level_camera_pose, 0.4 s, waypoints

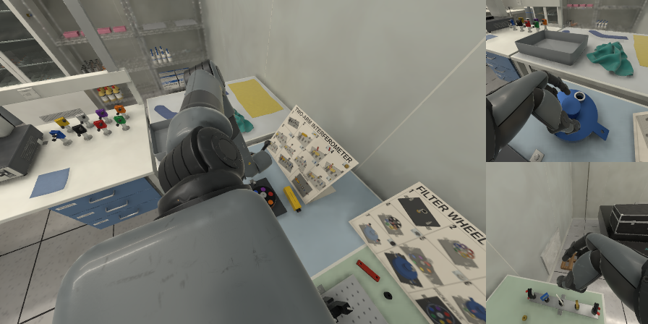R 516 362 -527, 60 77 22, 33 1 -95, 19, tips 17 22 123, 26 71 125, 6 44 75, -13 40 66. L 33 677 548, 26 83 49, 92 -6 -39, 39, tips 17 -9 124, 27 -84 125, 6 -44 75, -13 -40 67. Base. Head 66 53. Camera 760, 0 79 61, 100 0 0
R629591118560577522533501405019t500500500i500500500m500500500r500500500 L508669387526583549592494461039t500500500i500500500m500500500r500500500 B500500500 E500500

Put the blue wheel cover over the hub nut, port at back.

L505676391526583549592494461039m500500499
